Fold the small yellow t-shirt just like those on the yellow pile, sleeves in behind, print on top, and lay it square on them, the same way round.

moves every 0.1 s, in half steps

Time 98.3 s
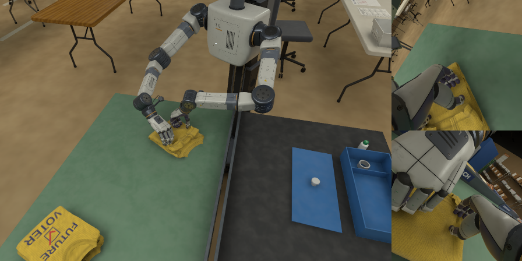C545 R461736466509597480578480440031t515524624i521570625m504570625r488570622l473572609e448681566 L482736492516598488578480440031t515476624i521430625m504430625r488430622l473428609e571672467

hold
hold
R502504498500500498500t500493500i500506500m500506500r500506500l500506500 L502502498498500498500t500507500i500493501m500492500r500493500l500493500
R504506496498500496500t501478499i500518500m500518500r500517500l500517500 L504504496498500496500t500519500i500479500m501478500r500483500l500482499
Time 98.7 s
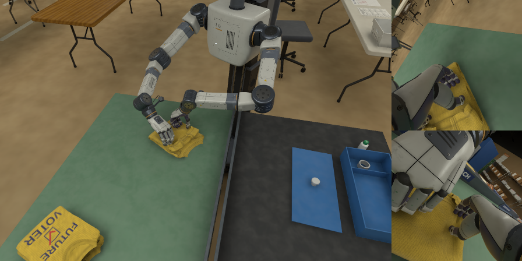C545 R462736465510597480577479440036t515522624i521573625m504573625r488573622l473576610e448681566 L482736492516598487578479440037t515479624i521427625m504427625r488426622l473424610e571672467

R506504496500500498500t501462498i500529500m500525501r500528500l499524497 L506504496500500498500t500530500i500463498m501464498r500469499l499476496
R504504496502500502500t502455493i500529499m500528500r500524500l500521494 L506504496502500502500t500529499i500461494m501461497r500468499l500478494
R502508496504500504500t502460490m500520500r500517499l500514494e500490492 L506508496502500504500t500519498i500469492m501463494r500471496l500486495
R500512496504500504500t503476489r500509499l499510495 L504510494502500502500i500482492m501475494r500479495l500493497
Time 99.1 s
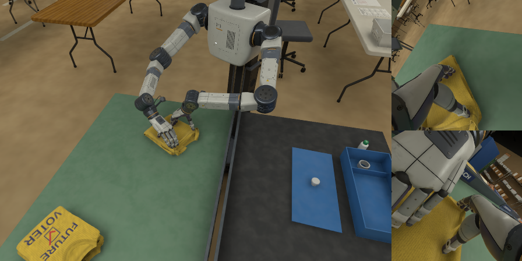C545 R463736464508598481578482440096t516477619i521605624m504604626r488602622l473601604e449680565 L483735491514598488578482440096t515511623i521385620m505385622r488388620l472398604e573672466

R500508496t502489494r500507500 L504510494502500500500i500494497r500487496l500497498
R504504496502500502500t501498499r500504500 L506508494502500500500i500508504m500494499r500495498
R506500496502500502500t502504503 L506504494502500500500i500512506m500501502r499501501l500498499
R506500494502500502500t500508504 L506504496502500500500i500513506m499506503r499506502
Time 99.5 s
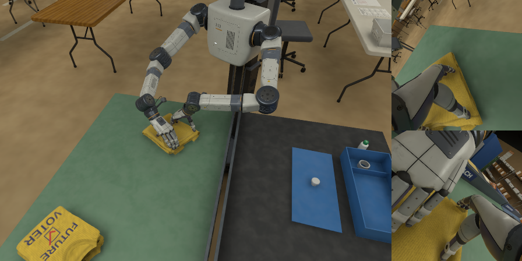C545 R464736464506598483578484440096t517472616i521606624m504606626r487607622l472605602e449679563 L484736490512599490578485440096t515512623i521389622m505376620r488380617l472395602e575673466

R506502494t500511505 L506504494502500500500i501511504m499510504r499507503e508494496
R506502494502500502500t499512505 L508506494502500500500i501509503m499512504r500508503
R506502496t499511504 L508504492500500500500m500512504r500508503
R506502494500500502500t499510504 L508506494500500500500m500512503r500508502
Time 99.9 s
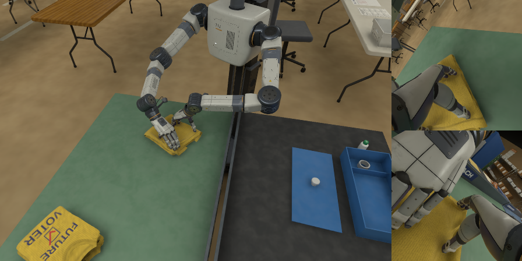C545 R465736463505599484578486440096t516482621i521606624m504606626r487607622l472605602e450678562 L485736490510599492578487439096t515512623i521397625m504385623r487388620l472395602e577672466

R506502494500500502500t500510503 L508506492500500500500m500511503r500506502
R506502494t500510503 L508506494m500510502r500504501
R506502494502500500500t500509503 L508506494500500500500i500501500m500509502r500503501
R506502494t500507502 L508506494502500500500m500508501r500502500
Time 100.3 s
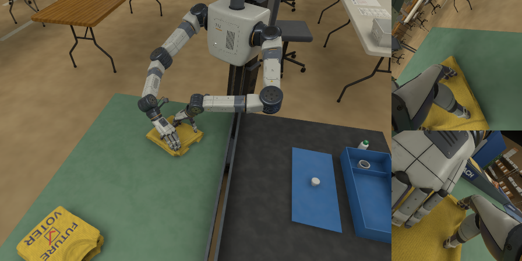C545 R466736462503599485579488439096t515490624i521606624m504606626r487607622l472605602e451678561 L486736489508599492579489439096t515512623i521400625m504394625r488395622l472395602e579672465

R506502494t500507502 L508506492i500501500
R506504494500500502500t500505501 L508506492i500501500
R506504494 L508504492i499502501r500499500
R506502494t501503500 L508504492500500500500m500504501
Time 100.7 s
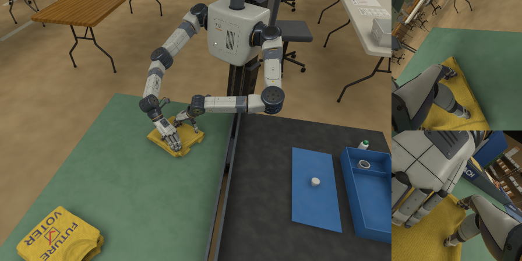C545 R467736461502599485579489439096t515493624i521606624m504606625r487607622l472605602e452677560 L487736488508599493579489439096t515512623i521401626m504396625r488395622l472395602e580673465

R506502494500500500500t501502500 L508504492i499502501m500503501r500498500
R506502494t501501500 L506504494i500502500
R506502494 L506504494m500502501r500498499
R506502496500500500500t501500500 L506504494500500500500
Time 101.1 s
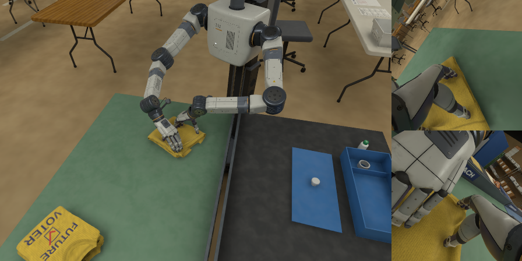C545 R468736460502599486579490439096t515492624i521606624m504606625r487607622l472605602e453677559 L488736487507600494579490439096t515512623i520403626m504396626r488393622l472395602e582673465

R504502496t500500499 Lm500501500
Lm500501500
L502504498500500498500
L502504498m500500501
Li500502500m500500501
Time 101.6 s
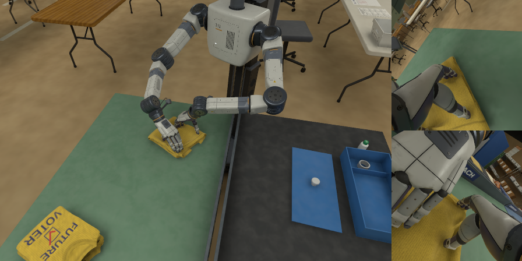C545 R469736460501599486579490439096t515491623i521606624m504606625r487607622l472605602e453677558 L489736487507600494579491439096t515512623i520403626m504395626r488393621l472395602e583673465

Rt501502501 Li500502501m500499500
hold
Li501502501
Rt501501500 Lr500501501
Li501501500
hold
Rt500501500 Li500499499m500499499
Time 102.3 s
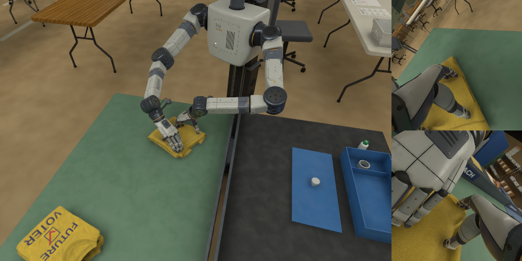C545 R469736460501599486579490439096t516491623i521606624m504606625r487607622l472605602e453677558 L489736487507600494579491439096t515512623i521404626m504394625r488393622l472395602e583673465

Li500499500
hold
Rt500502501
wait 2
Rt500501500
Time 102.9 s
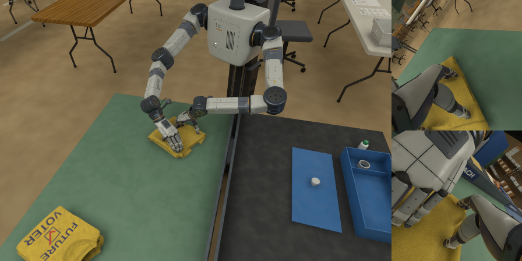C545 R469736460501599486579490439096t516491623i521606624m504606625r487607622l472605602e453677558 L489736487507600494579491439096t515512623i521403627m504394625r488393622l472395602e583673465

Li500499499m501499501r500500499
hold
Li499498499
hold
Li499500500m500499500r500500501
hold
Li500502501
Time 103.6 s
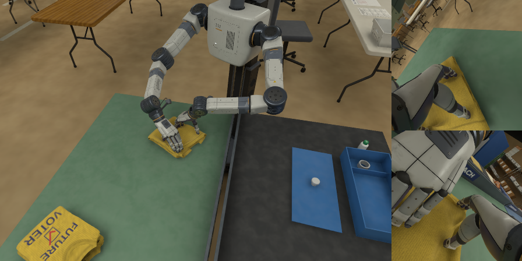C545 R469736460501599486579490439096t515491623i521606624m504606625r487607622l472605602e453677558 L489736487507600494579491439096t515512623i520402626m504393625r488393622l472395602e583673465

hold
Li501502501
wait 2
Li500501500
hold
Li500500499
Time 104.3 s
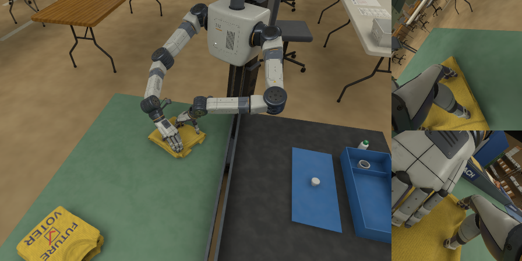C545 R469736460501599486579490439096t515491623i521606624m504606625r487607622l472605602e453677558 L489736487507600494579491439096t515512623i521403626m504393625r488393622l472395602e583673465

hold
R502492498 L500498498i500499500
R504478496 L502490498i500501501m500500499
R508464494 L502480498i500502501
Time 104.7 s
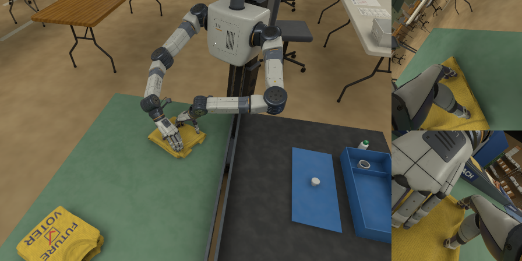C545 R469733459502599486579490439096t516492623i521606624m504606625r487607622l472605602e453676558 L489735486507600494579491439096t515512623i521403626m504393625r488393622l472395602e583672465

R508456494t500498501 L502472498i500497500
R506454496502504500500t500497501 L502468498i500492498
R504454498502510500500t500497500 L504464496i500492498m500500501
R500452502502516502500e470472514 L506462494502496500500i500495498
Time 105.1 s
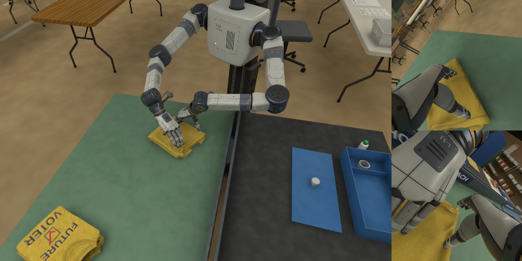C545 R471724459501599487576491436096t515488623i521606624m504606625r487607622l472605602e450673559 L490728486507600494579490439096t515512623i521395625m504393625r488393622l472395602e584670464

R496446508502522502500 L510458492502492502500
R492442516504526502500 L514458490502488504500
R488440524504528502500 L516454488502488504500
R482442532504528502500 L520454484502486504500
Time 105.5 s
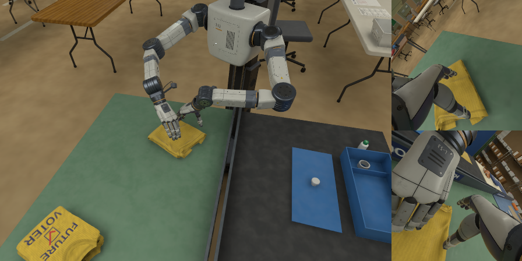C545 R468712462496599489563494423096t515488623i521606624m504606625r487607622l472605602e442666564 L493719484505600496584493446096t515512623i521399626m504393626r488393622l472395602e589666463

R477444542504530500500 L524454482502486504500
R469448554504532502500 L526456480502486504500
R463454563504532502500e449460565 L528458476502486504500
R459462569504528502500 L530466476502486502500e542478499
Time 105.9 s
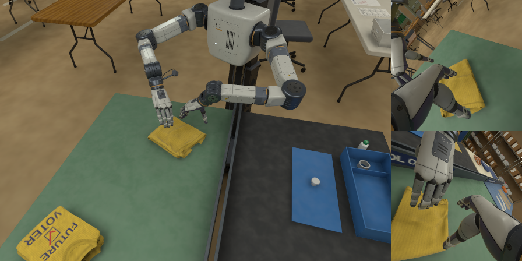C545 R461702474493599492544496410096t515488623i521606624m504606625r487607622l472605602e431659575 L498710479503600498589497454096t515512623i521399626m504393626r488393622l472395602e597662462

R455470571504526502500 L530472476502488502500e540476499
R455478569504524500500 L528480478502490502500
R455486565504520500500 L526484478502490502500
R459490559504516500500 L522488482502492502500
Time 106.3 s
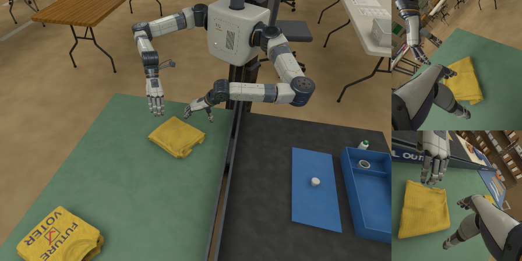C545 R452698488491600496530499405096t515488623i521606624m504606625r487607622l472605602e424655589 L504706474501600499592499461096t515512623i521399626m504393626r488393622l472395602e605659463

R465494551502514502500 L520492484502494502500
R467498544502512502500 L518496486502494502500
R473500538502510500500 L514496488
R480500526502506500500 L510498492500496500500
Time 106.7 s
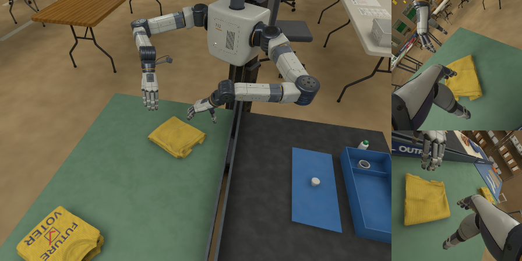C545 R446697497491600497522500402096t515488623i521606624m504606625r487607622l472605602e421654599 L507705472500600500593500465096t515512623i521399626m504393626r488393622l472395602e610658463

R490500512
hold
hold
R500500500
hold
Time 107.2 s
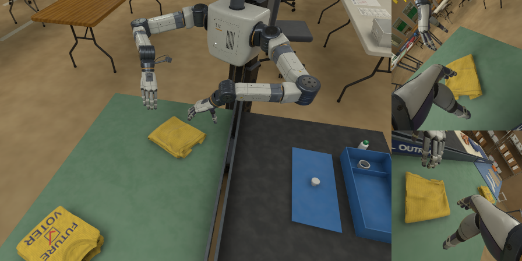C545 R445697498490600498522500402096t515488623i521606624m504606625r487607622l472605602e421654601 L507705472500600500594500465096t515512623i521399626m504393626r488393622l472395602e610658464

hold
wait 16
L500498500
R500500494498502500500 L500488500
R500498490498506500500 L500474500
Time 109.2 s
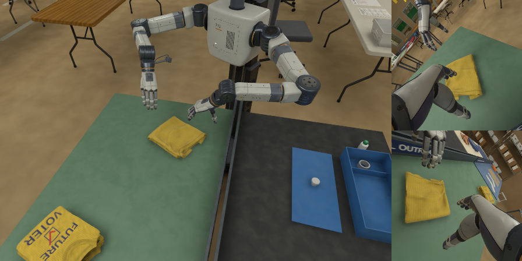C545 R445697497490600498521500402096t515488623i521606624m504606625r487607622l472605602e421654600 L507704472500600500594500465096t515512623i521398626m504393626r488393622l472395602e610657464

R502496486498506500500 L500466500
R502496484496506500500 L500462500
R502496482496508500500 L500456500
R502496480494510498500 L500450500
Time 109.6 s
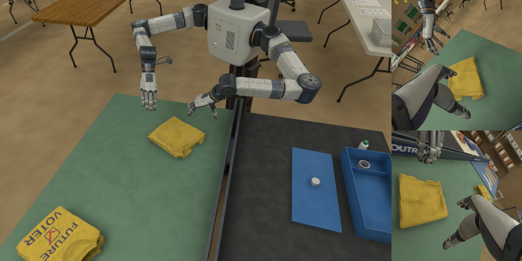C545 R445697494490599496517498401096t515488623i521606624m504606625r487607622l472605602e421654598 L507697472500600500594500465096t515512623i521398625m504393626r488393622l472395602e610655463

R502494476494510498500 L500444500
R502494474494512500500 L500440500
R502494468494514500500 L500432500502504504500
R503492464492514500500 L500428500504508506500e496476496
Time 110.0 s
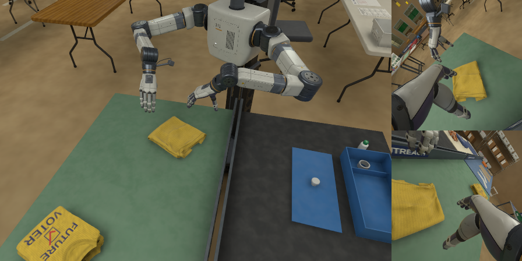C545 R446695489490599493509494401096t515488623i521606624m504606625r487607622l472605602e422655594 L507685472500600500594500465096t515512623i521398625m504393626r488393622l472395602e609651462

R503492460490516498500e508500472 L502420502506510510500e500474500
R503490458490518498500 L502416504508512510500
R503490458490520500500 L502412508508512512500
R505494456490520500500 L500410510508514512500
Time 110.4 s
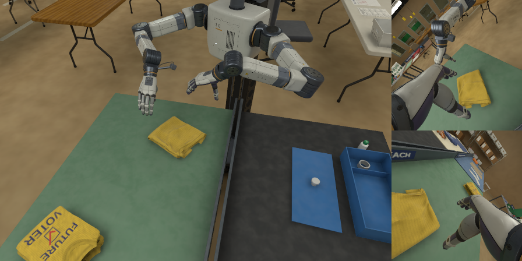C545 R446693480490599487495487401096t515488623i521606624m504606625r487607622l472605602e424655588 L507667473492600505590509457096t515512623i521398625m504393626r488393622l472395602e609647462

R503492452488520498500 L500410514508514512500
R503490452488520498500 L500410516508514512500
R503490452488522500500 L500412518508514512500e484476494
R503488452488520500500 L500416520506514512500e482476496
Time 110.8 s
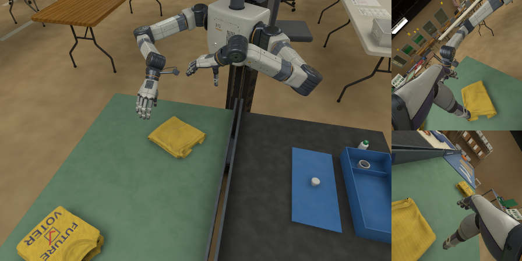C545 R447692470489598481481479404096t515488623i521606624m504606625r487607622l472605602e428657580 L507648476484598512584520449096t515512623i521398625m504393626r488393622l472395602e605643461

R503490454490520500500 L502422522506512510500e480480496
R503492458490518500500 L502428524508512510500e484480498
R505492460490518498500e521502464 L500434524508512510500e484482498
R503492464492516498500 L500442522506510510500
